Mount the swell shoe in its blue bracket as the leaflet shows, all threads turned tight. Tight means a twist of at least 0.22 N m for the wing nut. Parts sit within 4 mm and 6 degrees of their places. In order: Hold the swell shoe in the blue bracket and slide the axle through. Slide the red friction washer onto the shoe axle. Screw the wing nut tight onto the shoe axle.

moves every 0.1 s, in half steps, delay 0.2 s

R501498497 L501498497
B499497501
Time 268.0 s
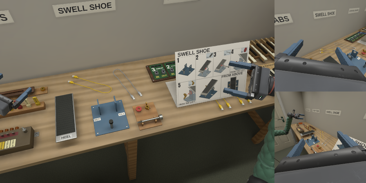C549 R583627379407507537535476591110e644738311 L385641382529511595590531469110e314729269

B495490505
B491480510
B486470515
B482460520
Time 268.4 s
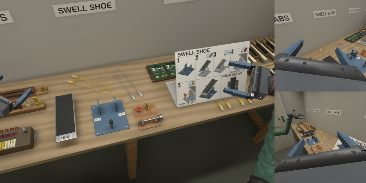C549 R584627379407507536534476591110e645738311 L386641380528511595590531469110e315729267

B479452524
B477446527
B474441530
B472436532
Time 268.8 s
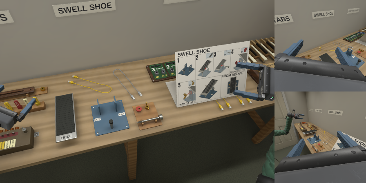C549 R592627377405507531529476593110e656738313 L394640366523511597592531475110e328729251

B471434533
B471434533
B473438531
B474441529
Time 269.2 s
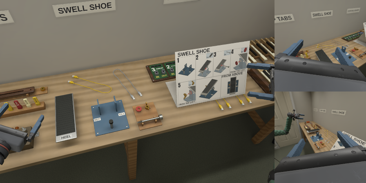C549 R603627375403507522520476595110e672738318 L408640346514511598594531483110e351729227

B477447527
B480454523
L496498497 B483462519
B487472514
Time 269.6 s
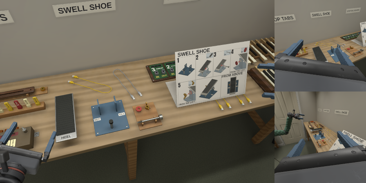C549 R614627375401507514512476596110e688738323 L421640330505511599595531491110e376729205

B491481510
hold
hold
hold
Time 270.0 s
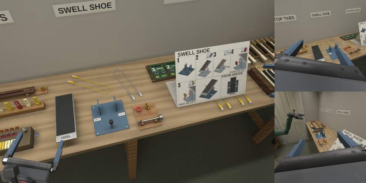C549 R619627375401507510508476597110e695738326 L428640323502511599595531495110e389729195

R490506498500498496460 L498504505496498497500 B500500500
R480518501499498489460 L502512517493494495500
R456536507496496479460 L497530538486488489500
R437550513496492471461 L490544555481484485500
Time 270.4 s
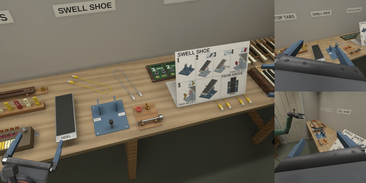C549 R617628375401509510507476597096e696738326 L427642324501513599595530495110e389729195

R422560516495490464500 L484554565476482483500
R420564515494490463500e486464530 L486560568475480482500
R420564515494492463500e477466534 L488560567475478482500
R421564514494492463500e467468537 L489560566475478482500
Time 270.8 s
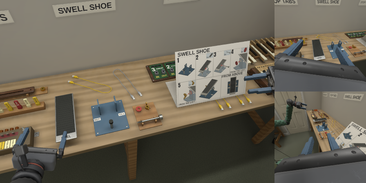C549 R604639378405530504497479598046e697732329 L425651336492527596598520503110e389726203

R424564515494492463500 L488558563475480482500
R421566514494490463500 L488560565475480482500
R421566514494490463500 L487564566475480482500
R421566514496492462500 L488566567476482483500
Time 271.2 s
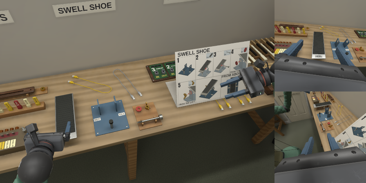C549 R587653382416554496486486598046e692725336 L422664350483546587599508515110e391726218

R421566514495492464500e461452538 L488570567482486487500
R424566515496492466500e468448534 L488572565489490492500
R424568515496494471500e475444531 L490576559
R424570515498496479500e459474526 L490574550
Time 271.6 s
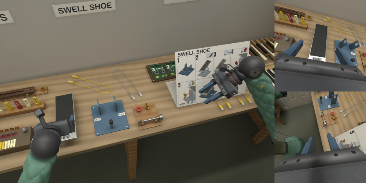C549 R570668385434574488477495597046e683717344 L419679365479560577597500526110e396727232

R424574515498498488500e449504520 L494562537500500500500
R424578515 L497540520
R433576514500500500500 L499516507
R440576511
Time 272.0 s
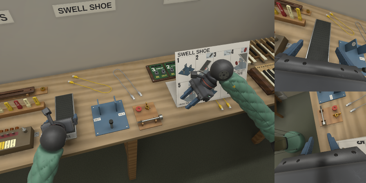C549 R554683388445582484473501596046e676711349 L417694374479562576596500527110e400734235

R461558507
R478538505
R492518502
hold
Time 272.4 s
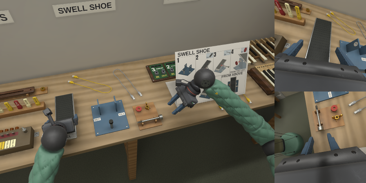C549 R543697391445582484473501596046e669718350 L417695375479562576596500527110e401735235

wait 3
L504496498
R504494498 L505494497
R505492497 L505492497
hold
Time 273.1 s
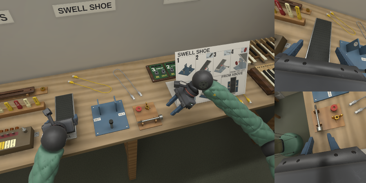C549 R542699391445582485473500596046e668719349 L417695375479561576596500527110e401735235

hold
hold
Le500498504
Le484476490
Le467450481
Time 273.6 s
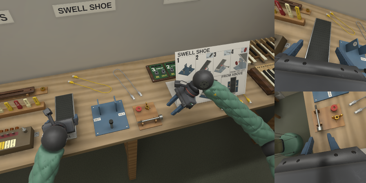C549 R543698391445582485473500596046e669719349 L417695375479561576596500527110e401735235

Le463438476
Le466438477
Le469438480
Le473442483
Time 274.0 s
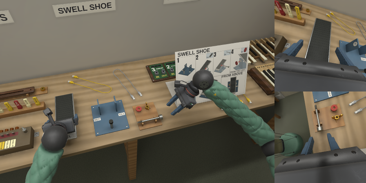C549 R543698391445582485473500596046e669719349 L417694375478561576596500527110e395726231

R502498499 Le475440486
Le478444489
Le481446490
Le485448492
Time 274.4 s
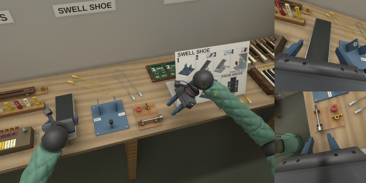C549 R543698391445582485473500596046e669719349 L417695375479561576596500527110e388712226

Le486450491
Le488450495
Le491448500
Le493460499
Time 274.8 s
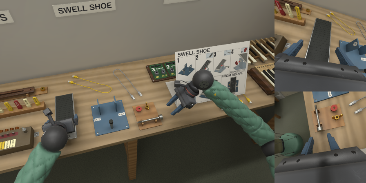C549 R543698391445582485473500596046e669719349 L417695375479561576596500527110e384700222

hold
hold
hold
hold
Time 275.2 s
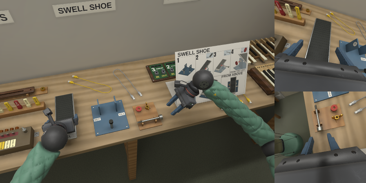C549 R543698391445582485473500596046e669719349 L417694375479561576596500527110e382691220

Re497494504
Re512474505
Re522458507
Re528450506
